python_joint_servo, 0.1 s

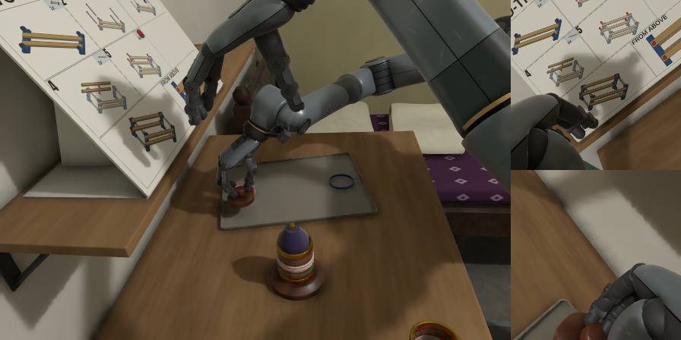R joints 58 40 -57 91 49 -62 37, 676 -46 81, 0 1 -100, 91 42 0, 15, tips 16 33 122, 25 64 124, 6 64 124, -14 60 121. L joints 73 77 -27 109 82 -101 45, 557 265 432, 0 0 -100, -100 0 0, 96, tips 17 13 122, 29 -106 123, 6 -107 125, -18 -107 121. Torso joints 590. Camera 452 714 617, 20 -83 -53, -98 -16 -11
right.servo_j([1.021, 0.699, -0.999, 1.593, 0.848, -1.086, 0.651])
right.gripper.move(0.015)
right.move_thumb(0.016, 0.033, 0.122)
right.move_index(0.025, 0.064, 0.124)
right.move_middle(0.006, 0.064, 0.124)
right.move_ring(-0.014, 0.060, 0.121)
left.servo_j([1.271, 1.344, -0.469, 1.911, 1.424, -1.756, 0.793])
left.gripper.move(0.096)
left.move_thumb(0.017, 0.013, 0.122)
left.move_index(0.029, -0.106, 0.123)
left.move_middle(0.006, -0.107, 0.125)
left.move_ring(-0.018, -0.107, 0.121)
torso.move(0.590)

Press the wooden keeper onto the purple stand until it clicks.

right.servo_j([1.084, 0.713, -0.987, 1.660, 0.892, -1.166, 0.685])
right.gripper.move(0.001)
right.move_thumb(0.021, 0.058, 0.112)
right.move_index(0.024, 0.047, 0.118)
right.move_middle(0.006, 0.055, 0.121)
left.servo_j([1.267, 1.346, -0.468, 1.913, 1.424, -1.754, 0.794])
